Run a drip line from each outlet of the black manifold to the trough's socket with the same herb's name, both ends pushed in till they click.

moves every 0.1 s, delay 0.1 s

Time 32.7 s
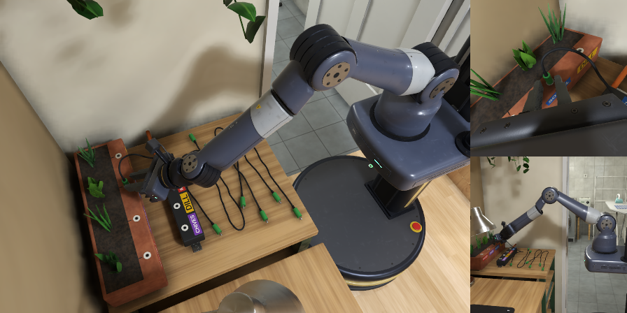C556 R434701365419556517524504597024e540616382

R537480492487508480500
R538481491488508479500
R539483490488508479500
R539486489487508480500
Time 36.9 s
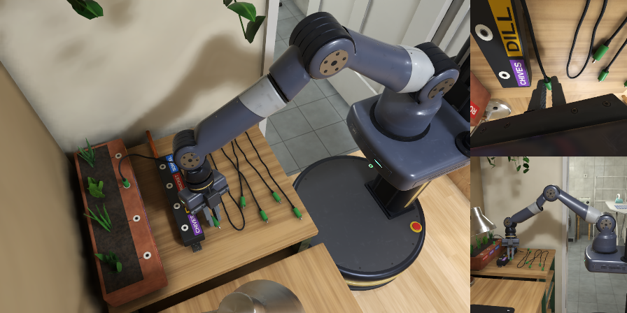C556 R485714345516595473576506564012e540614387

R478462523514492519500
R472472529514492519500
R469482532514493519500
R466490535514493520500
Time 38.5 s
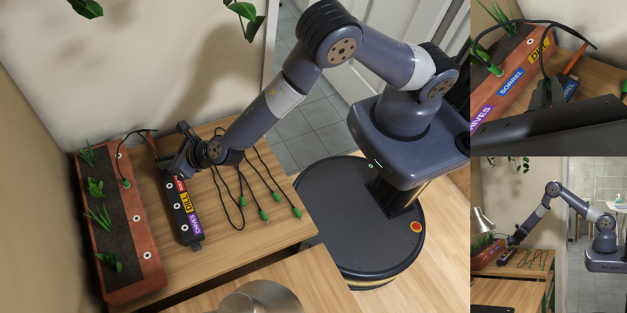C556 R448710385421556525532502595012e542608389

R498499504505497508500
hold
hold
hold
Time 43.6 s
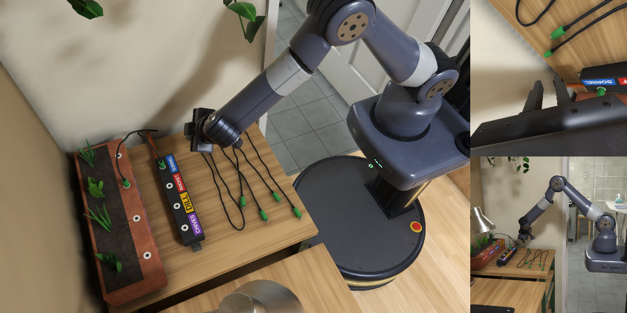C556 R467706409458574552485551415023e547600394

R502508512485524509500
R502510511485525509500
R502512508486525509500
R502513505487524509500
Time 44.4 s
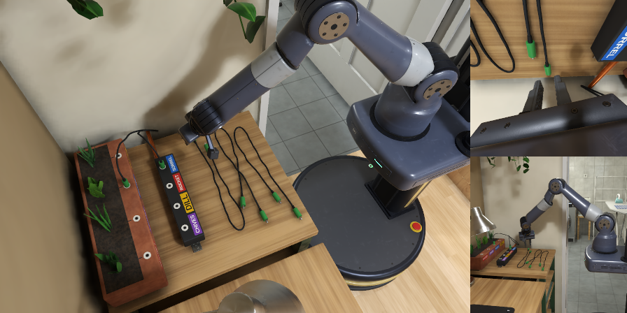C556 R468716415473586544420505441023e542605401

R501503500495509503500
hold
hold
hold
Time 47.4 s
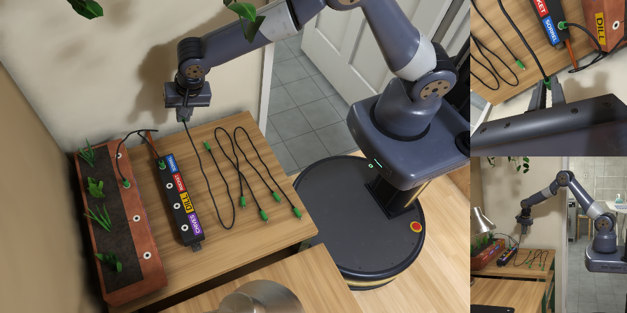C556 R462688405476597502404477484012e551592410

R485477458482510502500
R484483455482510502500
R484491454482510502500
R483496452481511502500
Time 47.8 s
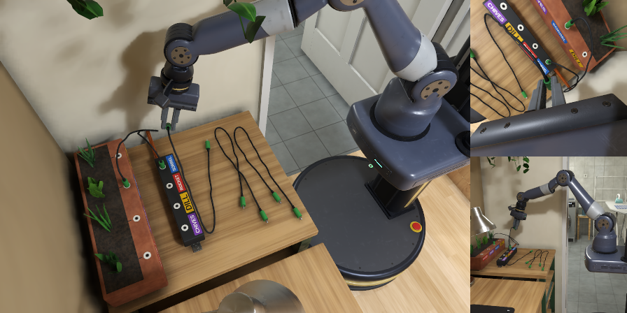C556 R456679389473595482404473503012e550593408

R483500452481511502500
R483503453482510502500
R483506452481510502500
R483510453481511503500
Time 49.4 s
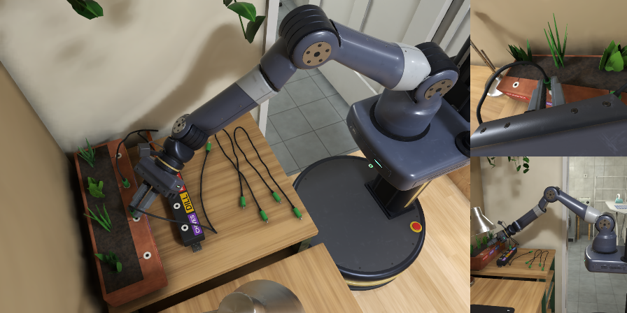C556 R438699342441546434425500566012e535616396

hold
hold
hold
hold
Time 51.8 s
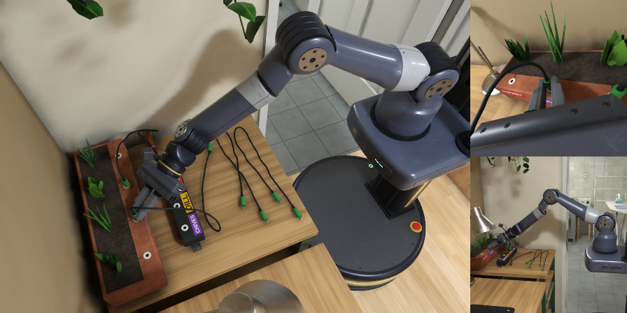C556 R438703342441544433425500566012e533620396

hold
hold
R501508500
R501504500
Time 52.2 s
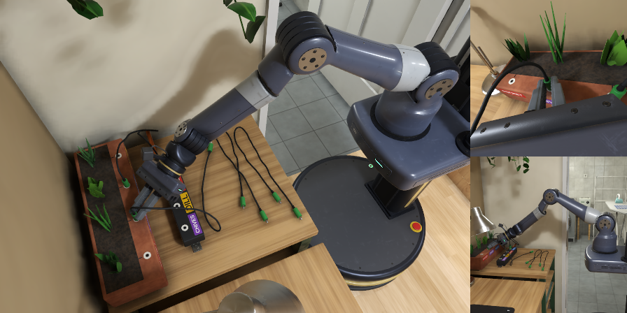C556 R438703342441544433425500566012e533620396

R501503500
R501503500502500498512
hold
R500501500
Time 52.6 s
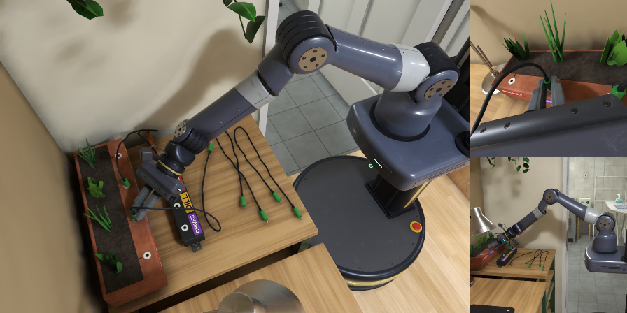C556 R438704342442547434425501566020e534620396

hold
hold
hold
R508493509505499498500
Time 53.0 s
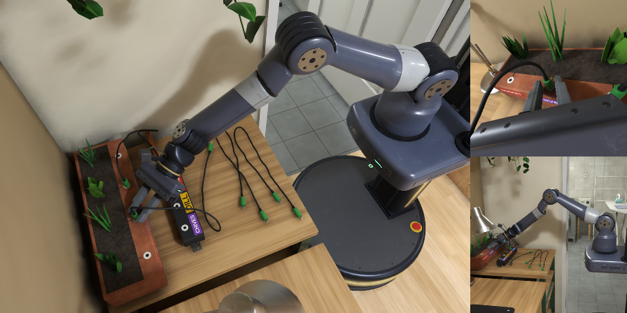C556 R438704342442547434425501566024e534620396

R516486517511497496500
R522479526515494494500
R526479532519493491500
R528480537521493490500
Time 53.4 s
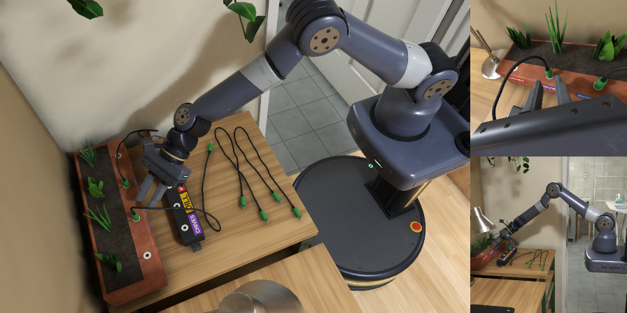C556 R445698350449562440421495561024e538610399

R528483538522493491500
R529486541522492491500
R528489542522493490500
R527494542522493490500
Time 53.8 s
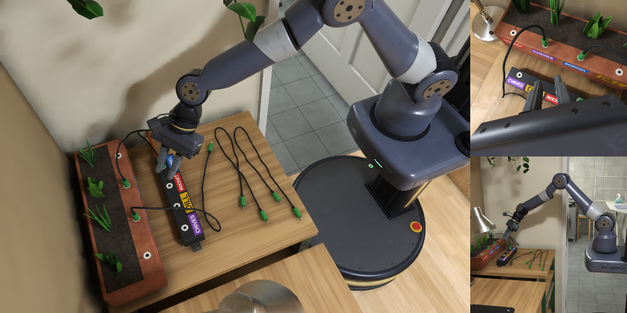C556 R457691367464584459414488549024e547597403

R527497543522492490500
R527502544522492490500
R525507543522493491500
R524513541522493491500
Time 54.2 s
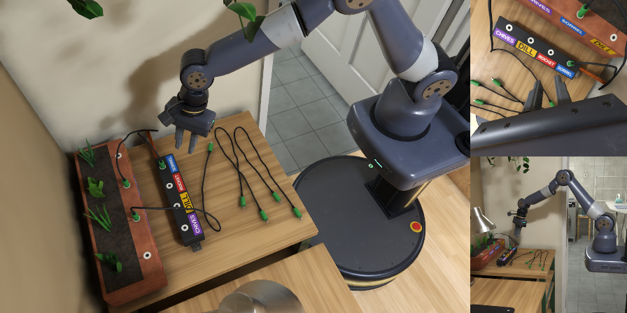C556 R468691385480597485408486536024e552592405

R523519540522493490500
R520528534522492490500
R516535528522492491500
R511539519522493491500
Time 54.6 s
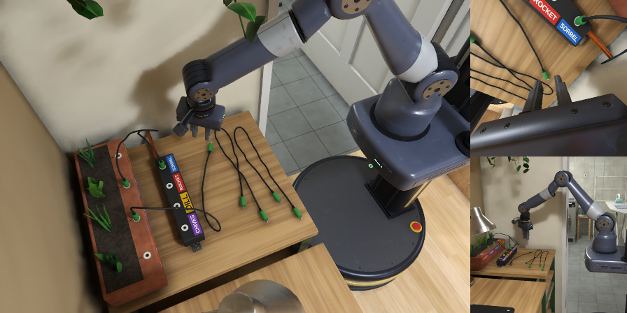C556 R477701401493599516403490521024e550594404

R507537511521493491500
R504530506518494492500
R502521503514495494500
R502511501508497497500
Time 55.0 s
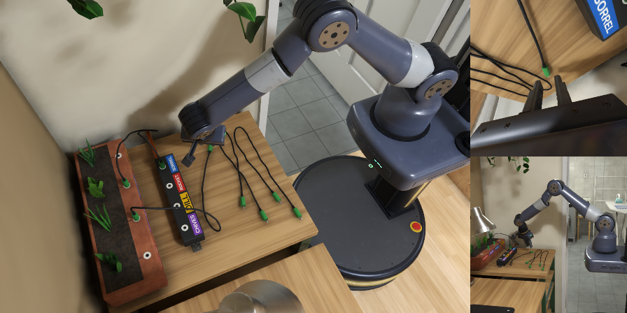C556 R479715405503590543401498511024e541606397

hold
hold
hold
R501505503500501500500
R502511506500502500500
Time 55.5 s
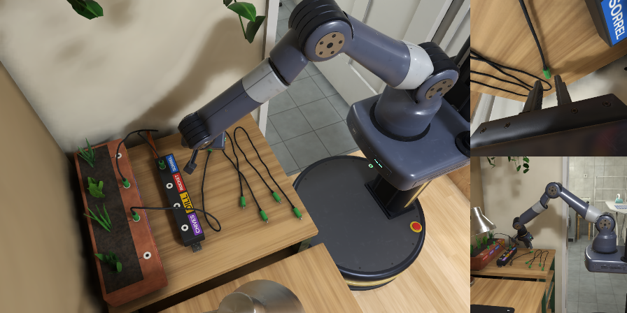C556 R479717405503588547400499509024e539610395

R503515507499503500500
R502515506499504500500
R502513504500504500500
R501510502500504501500
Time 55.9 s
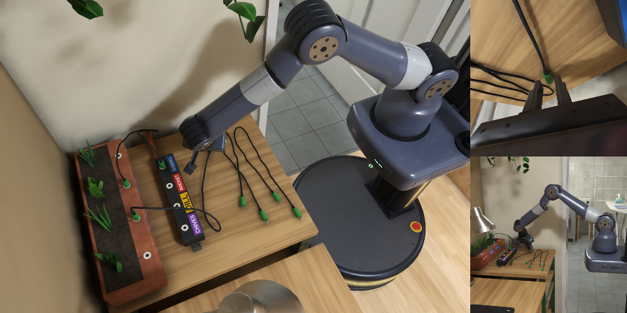C556 R480723407505588546401499513024e537614396

R501506501
R501504501
hold
R501501500500500500476
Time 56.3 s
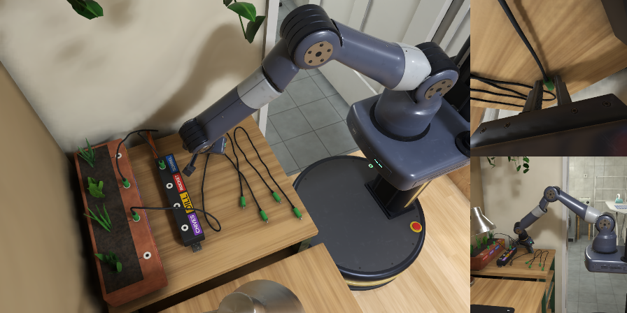C556 R480726408506588546401498517024e536616396

hold
hold
hold
hold
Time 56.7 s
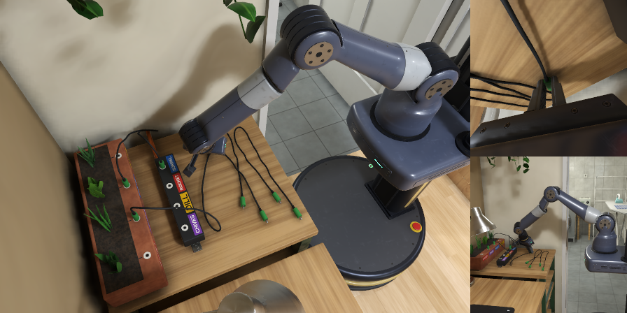C556 R480726408507588546401499517012e536616396

hold
R500488500494501502500
R499473498489503505500
R499459491484504507500
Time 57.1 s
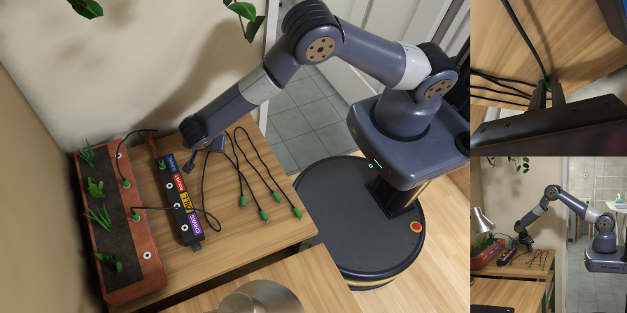C556 R480723407505591541402498518012e537614397

R497454482480505508500
R495457472478506509500
R493465463478506509500
R491474456478505509500
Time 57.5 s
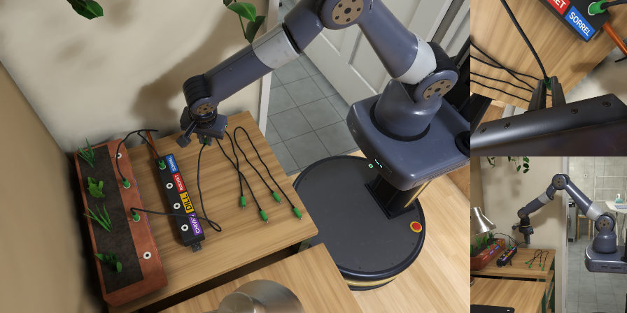C556 R478703396494599509405491528012e549595403

R491483452479505509500
R490490449479506509500
R490495448478506509500
R491499448478505509500
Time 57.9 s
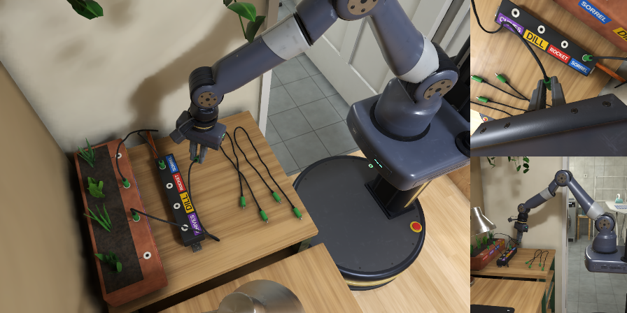C556 R474698377482597483408489538012e552593402

R491502448478505509500
R490506447478505509500
R491509450478505509500
R493512459479505509500
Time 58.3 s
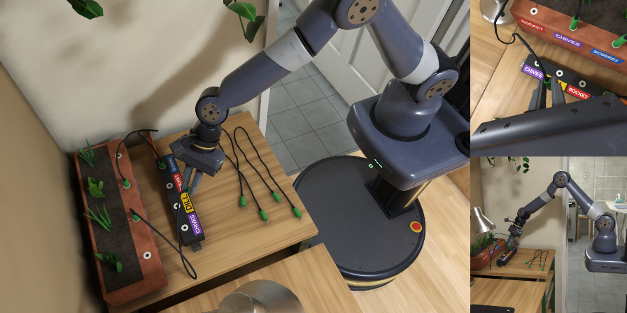C556 R469699354468584456413491548012e550595398

R495513469481505508500
R496514478483505507500
R499514487483504507500
R500512492483504507500
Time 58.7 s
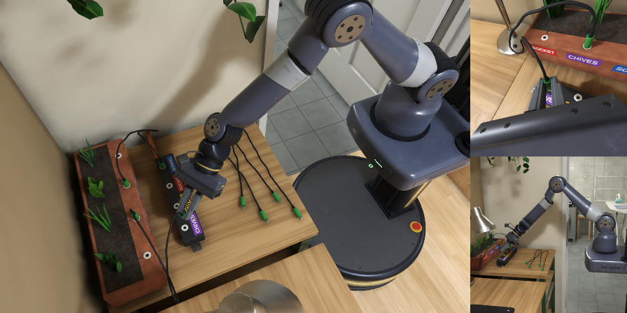C556 R467705342455565438417496556012e546601394

R499509497485504507500
R499506499487504506500
R499503501491503504500
hold
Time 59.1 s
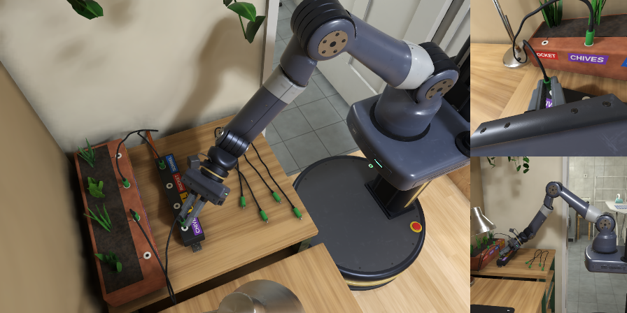C556 R466709340447547429420501561012e540609394

hold
hold
R501499500
hold
R501501500
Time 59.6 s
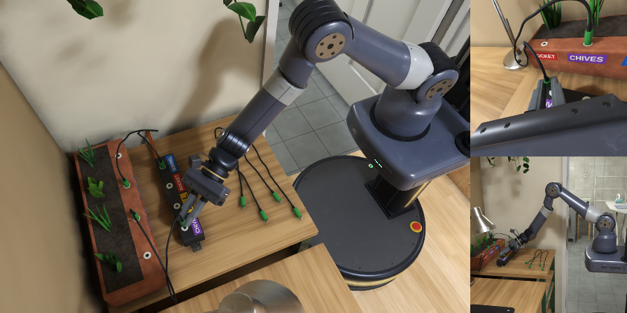C556 R466709340446545429421501561012e539610394

R501505501
R501508501
R501507501
R501506500
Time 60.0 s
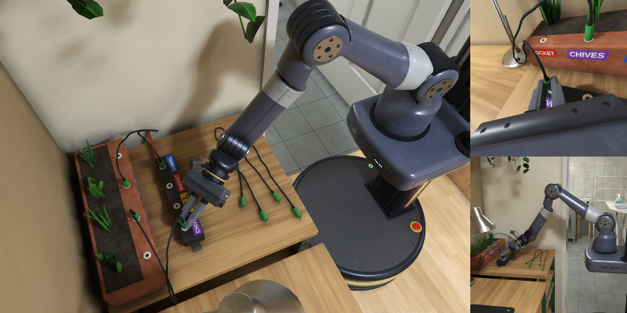C556 R466712340446545429421501561012e538612394

R501508501
R502511501
R502512500
R502512500
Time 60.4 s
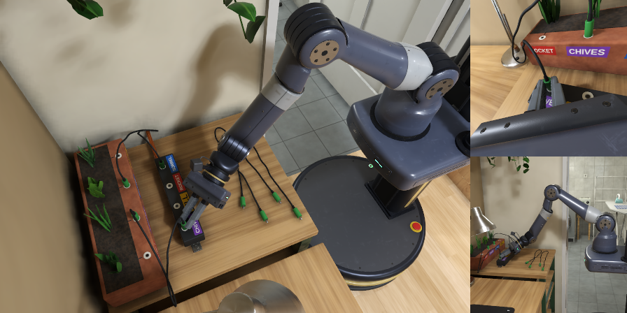C556 R466714341446544428421501561012e537614394

R502511500
hold
R502512500502500498500
hold
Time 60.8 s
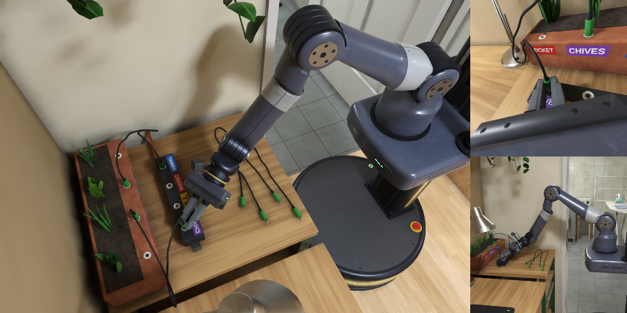C556 R466714341445542428421501561012e537615394

hold
R502506500
R501502500
R501501500
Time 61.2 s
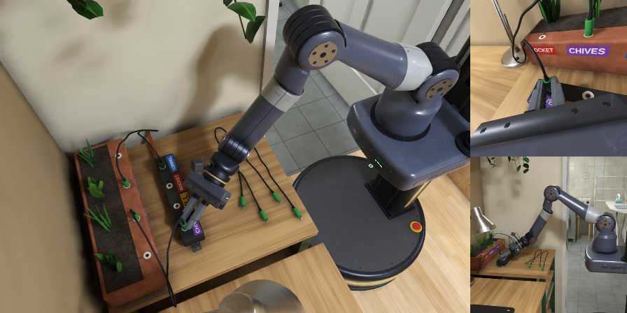C556 R466714341445543428421501561012e537615394

R501501500501500499512
hold
hold
hold
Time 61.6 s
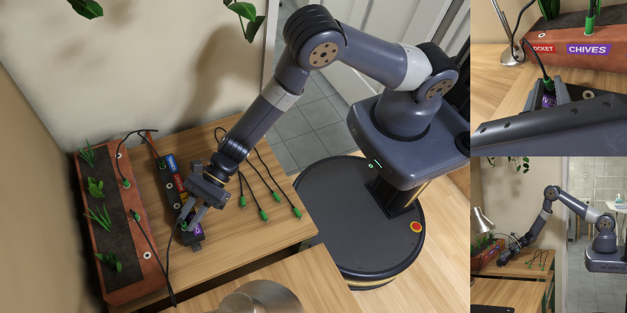C556 R466715341446545429421501561024e537614394

hold
hold
R503496503505495505500
R506494507509490510500
R508493510513485514500
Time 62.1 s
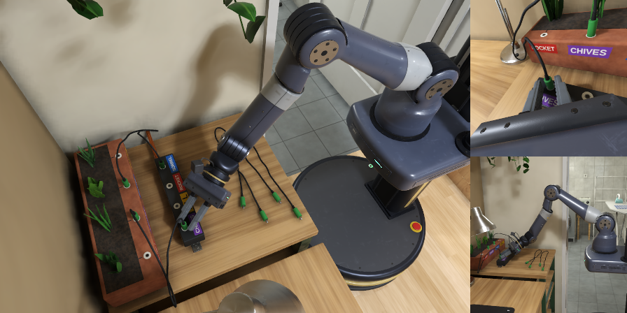C556 R467714341447546428418494557024e537614394

R510493512516481517500
R511492513516480518500
R512493512515480518500
R512493512515479519500
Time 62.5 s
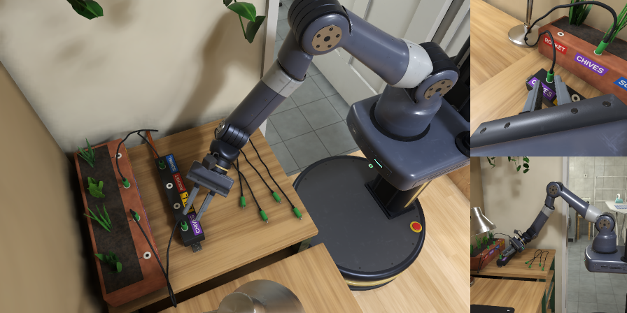C556 R471711346455550426412462528024e539609398

R512493512515479519500
R512493511515478519500
R512493511515478519500
R513494511514479518500
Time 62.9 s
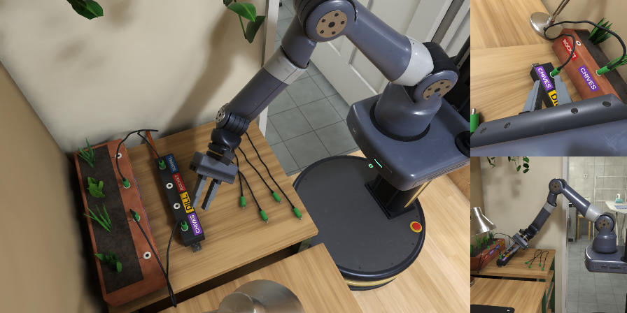C556 R476709351464556425424436489024e541605402

R514494510513478518500
R515495510512477518500
R514495510512477519500
R514496510512477518500
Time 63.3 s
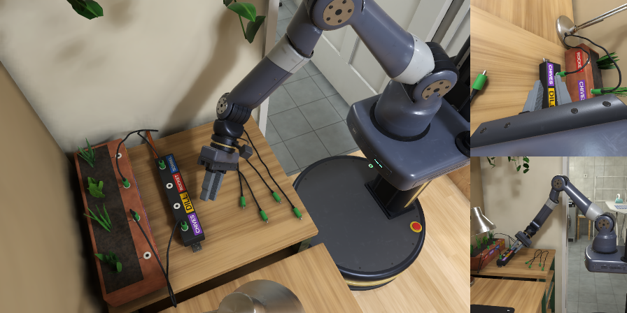C556 R482706356472561426454424454024e544600405

R515496509512477518500
R516497509511476518500
R516497508511476518500
R516498508511476517500
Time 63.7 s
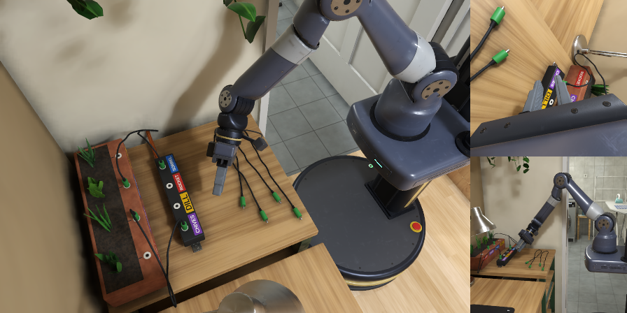C556 R488705359480568429496427432024e547596407

R516498507510476517500
R516499508510475517500
R516501508509475516500
R516504507509474516500
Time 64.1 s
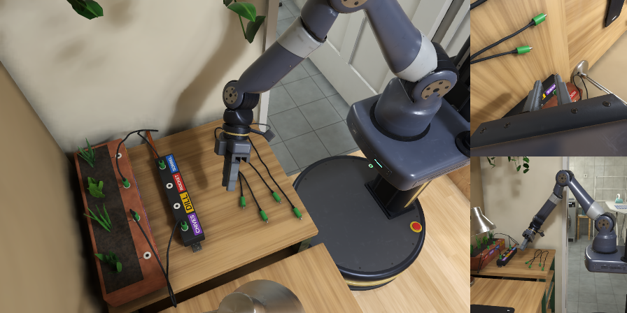C556 R495705363486574434539443428024e551593407

R515506507509474516500
R513508506509473516500
R512511506509473515500
R510513505508473515500
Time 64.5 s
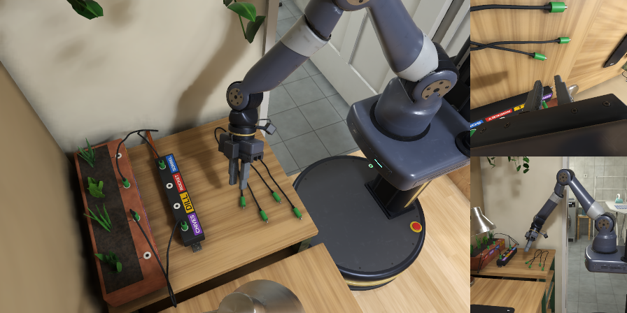C556 R501708365493580441576466445024e552591407

R507514503508473515500
R505514502508473514500
R503514501507473513500
R501511501506477511500
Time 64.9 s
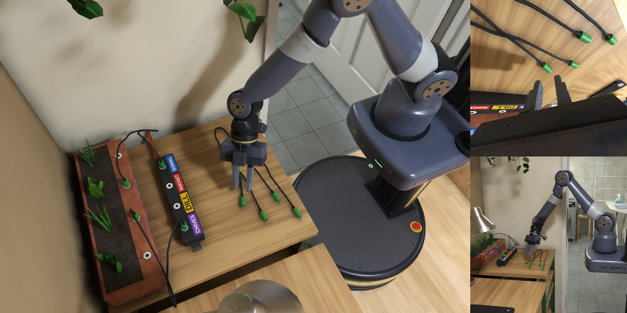C556 R503714366498586449597490478024e551593405

R501507501505482508500
R501503501503490504500
hold
hold
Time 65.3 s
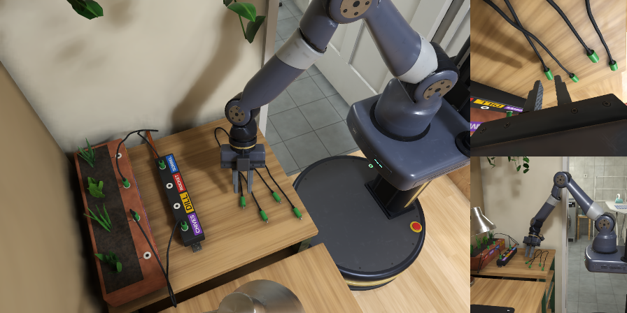C556 R503717367500589454600500500024e549595403

hold
R501504496499499500500
R501509492
R501514492500498500500
R501515494500497500500
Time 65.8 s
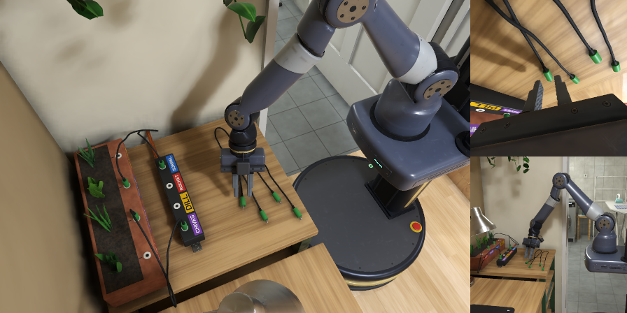C556 R504721364501588453600500502024e547598401

R501513497
R501510499500498500500
R500506500
R500503500
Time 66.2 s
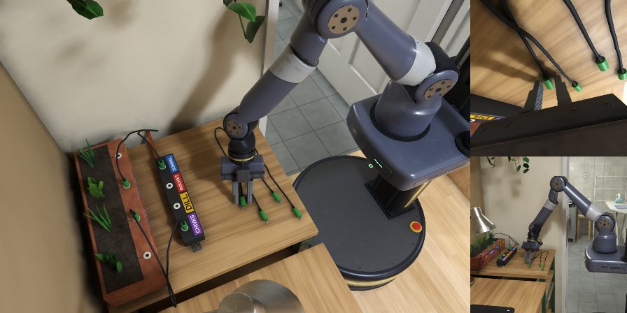C556 R504726363503588453600500505024e544601400

hold
R501500501
R501500501500500501476
hold
R501500501500500500500
